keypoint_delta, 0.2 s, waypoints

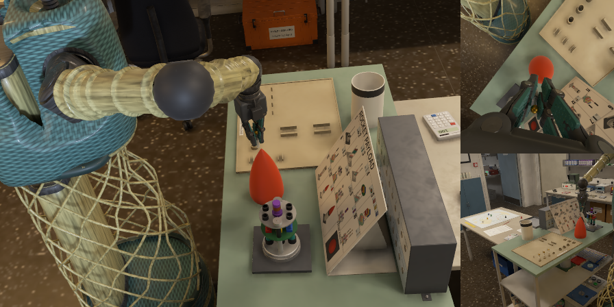R -71 1086 1273, 0 100 1, 92 0 39, 11. Base. Camera 1349, -9 67 74, 99 13 0

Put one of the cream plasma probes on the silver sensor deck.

R506489352511501500490501496 B500500500
